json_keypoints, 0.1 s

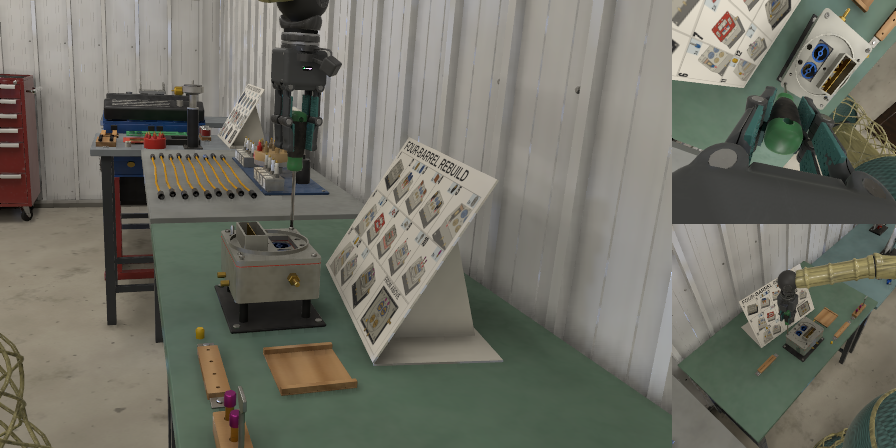R 692 195 270, -1 0 -100, -70 -71 1, 31. Base. Camera 1010 -857 413, -21 94 -26, 97 24 6
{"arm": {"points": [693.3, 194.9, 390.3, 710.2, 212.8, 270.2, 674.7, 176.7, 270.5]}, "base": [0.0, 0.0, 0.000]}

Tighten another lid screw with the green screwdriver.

{"arm": {"points": [694.3, 196.4, 388.1, 703.4, 198.2, 268.1, 684.3, 192.3, 268.2]}, "base": [0.1, 0.0, 0.000]}
